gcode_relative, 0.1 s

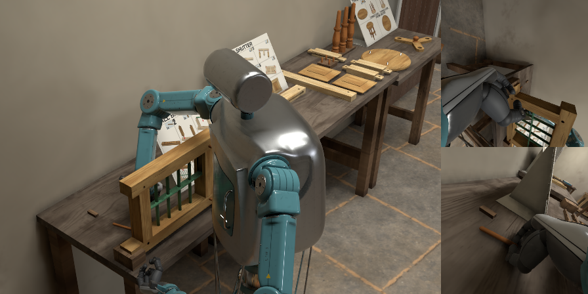R 291 -441 -3, 19 -23 -96, -77 -64 0, 0, tips 18 36 105, 19 55 107, 7 43 66. L 383 68 160, -13 -94 32, -55 34 76, 9, tips 18 -30 106, 18 -64 108, 6 -44 74. Base. Camera 577 1427 1387, -25 -82 -52, -96 29 0

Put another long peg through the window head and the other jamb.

T1 G91 G1 X1.8 Y1.1 Z16.8 A0.0 B0.0 C-0.2 S0.1
T1 M100 (thumb) 0.1 -2.3 0.8
T1 M100 (index) 0.0 1.3 0.9
T2 G91 G1 X0.0 Y0.0 Z0.0 A0.0 B0.0 C0.0 S8.9
